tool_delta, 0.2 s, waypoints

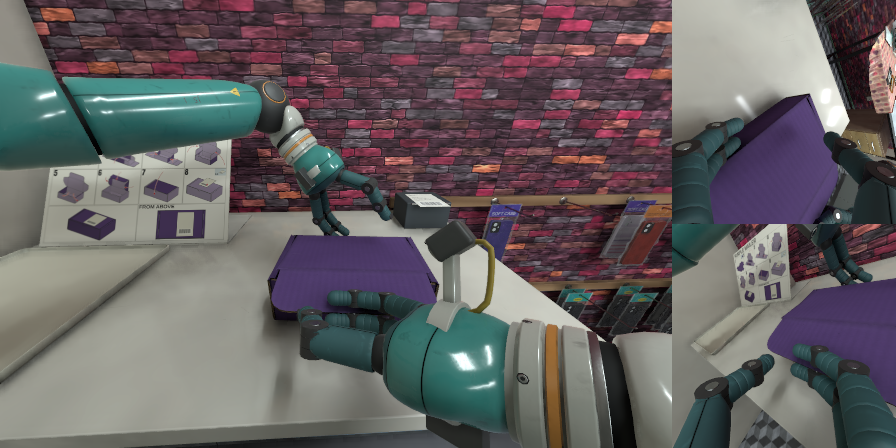R -9 167 169, -70 33 63, 71 36 60, 18, tips 0 -19 145, 12 17 146, -12 14 146. L 42 151 360, 63 77 -9, 64 -58 -51, 89, tips 0 53 145, 12 -52 147, -12 -56 146. Base. Camera 250, 0 39 92, 100 0 0

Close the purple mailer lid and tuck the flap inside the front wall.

R525504504500503496505t500500500i500504501m500504501 L497500502500499499498t500500500i500500500m500506500 B500500500
